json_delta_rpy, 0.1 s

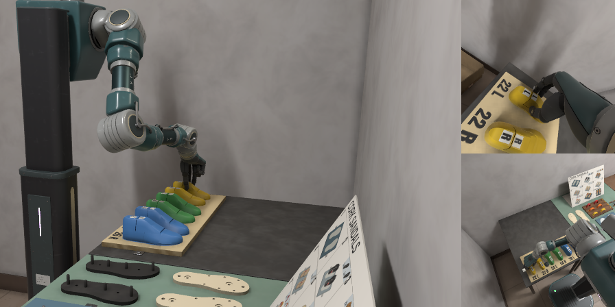R 276 -299 58, 1 -1 -100, 100 1 1, 28, tips 16 25 124, 24 68 125, 7 68 125, -10 43 56, -22 42 50. Base. Camera -1208 -785 511, 95 22 -21, 23 -97 4

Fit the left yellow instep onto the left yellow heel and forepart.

{"arm": {"position": {"x": -0.9, "y": 0.7, "z": 9.9}, "grip": 0.33, "thumb": {"thumb_x": -0.1, "thumb_y": -1.7, "thumb_z": 0.1}, "index": {"index_x": 0.1, "index_y": 1.5, "index_z": 0.1}, "middle": {"middle_x": 0.0, "middle_y": 1.5, "middle_z": 0.1}}}
